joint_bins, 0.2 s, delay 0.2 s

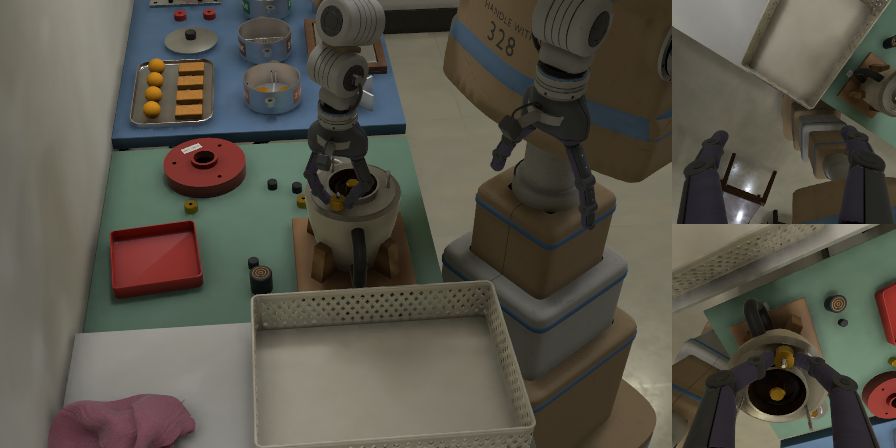R joints 118 4 -128 100 -50 20 -119, 384 -119 178, 0 0 -100, 54 -84 0, 19, tips 0 -18 146, 0 18 146. L joints 149 27 -119 114 -70 46 -98, 332 223 381, 0 0 -100, 0 -100 0, 126, tips 0 75 146, 0 -74 147. Torso joints 480. Base. Camera 1102 774 1103, -47 -59 -65, -78 63 0

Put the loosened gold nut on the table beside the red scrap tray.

136 132 137 129 118 137 123 8 128 128 128 128 128 128 128 128 128 128 128 128 128 255 128 128 128 128 128 128 128 128 128 128
